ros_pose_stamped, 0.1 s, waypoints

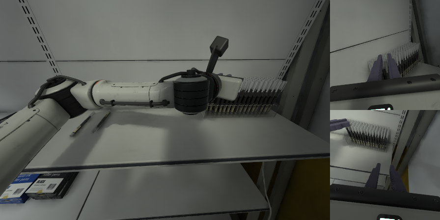R 405 -405 1313, 70 23 -67, 31 -95 0, 30. L 587 -94 1264, 90 -43 -8, -43 -90 0, 17. Base. Head 13 31. Camera 158 21 1366, 84 20 -51, 23 -97 0
right_pose: {position: {x: 0.4048, y: -0.4047, z: 1.3130}, orientation: {x: -0.903, y: -0.143, z: -0.400, w: 0.063}}
right_gripper: {position: 0.0297}
left_pose: {position: {x: 0.5868, y: -0.0936, z: 1.2640}, orientation: {x: 0.717, y: -0.163, z: 0.661, w: 0.149}}
left_gripper: {position: 0.0167}
base: {forward: 0.0000, left: 0.0000, turn_left: 0.000}
head: {pan: 0.230, tilt: 0.540}

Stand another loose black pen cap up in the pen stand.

right_pose: {position: {x: 0.4047, y: -0.4053, z: 1.3134}, orientation: {x: -0.902, y: -0.146, z: -0.402, w: 0.066}}
left_pose: {position: {x: 0.5872, y: -0.0934, z: 1.2634}, orientation: {x: 0.717, y: -0.162, z: 0.662, w: 0.150}}
base: {forward: -0.0001, left: -0.0001, turn_left: 0.000}
head: {pan: 0.226, tilt: 0.539}
